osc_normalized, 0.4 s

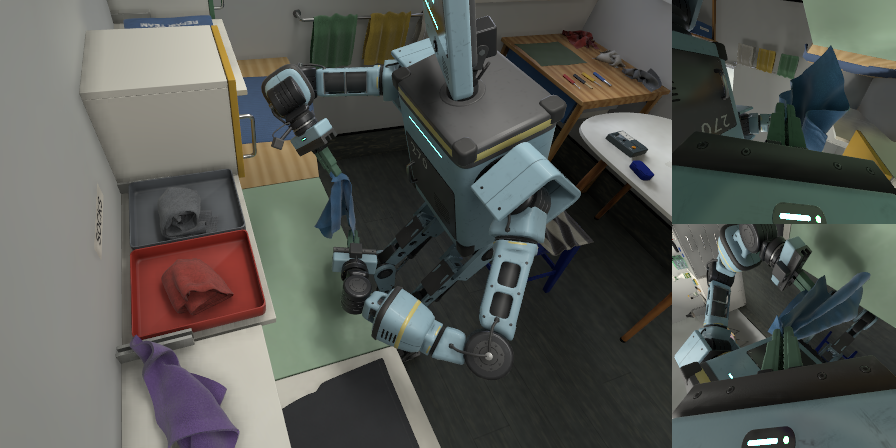R 380 -13 353, -42 61 -68, 34 -59 -73, 3. L 330 53 167, -36 -92 -14, 93 -36 -1, 2. Base. Camera 697 667 1012, -30 -59 -75, -93 35 10

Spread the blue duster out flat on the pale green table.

[0.023, 0.042, -0.057, -0.148, 0.171, -0.341, 1.00, 0.066, 0.203, 0.017, 0.159, -0.060, 0.073, 1.00, 0.000, 0.000, 0.000]
